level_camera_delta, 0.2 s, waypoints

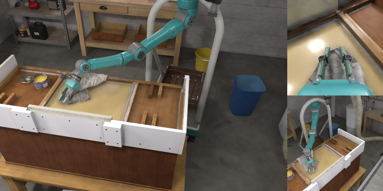R -460 1011 1093, -48 63 -61, -79 0 62, 30. Camera 2016, 2 66 75, 100 -2 0

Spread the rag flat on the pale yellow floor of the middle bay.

R513468508502496499500
